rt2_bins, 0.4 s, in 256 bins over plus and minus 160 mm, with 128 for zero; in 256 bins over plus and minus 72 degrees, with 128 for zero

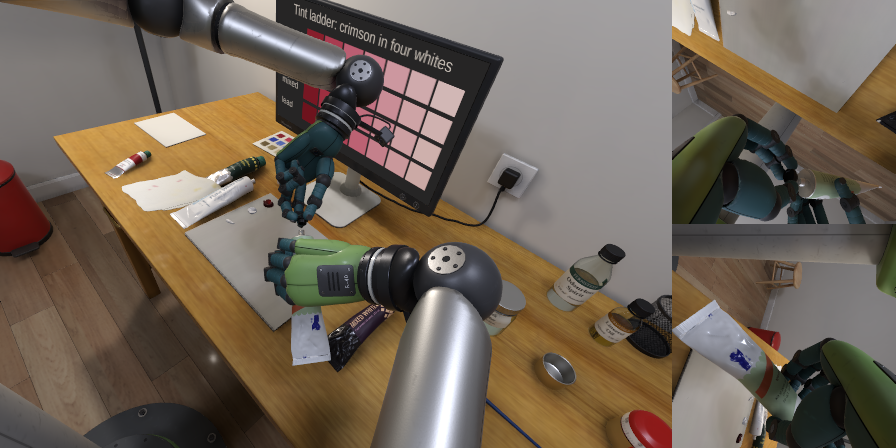R 452 -16 166, 18 75 -64, -98 20 -4, 30, tips 13 25 124, 21 71 125, 5 71 125, -12 68 122, -28 69 109. L 477 56 205, -44 -82 -36, 48 -55 68, 7, tips 14 -37 124, 24 -60 125, 6 -58 125, -10 -43 56, -22 -42 51. Camera 324 -261 520, 41 61 -68, 89 -44 13

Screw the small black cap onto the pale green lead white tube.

0 128 128 128 128 128 128 213 128 128 128 128 128 128 128 128 128 128 128 128 128 128 128 127 124 126 123 133 118 255 128 128 128 128 128 128 128 128 128 128 128 128 128 128 128
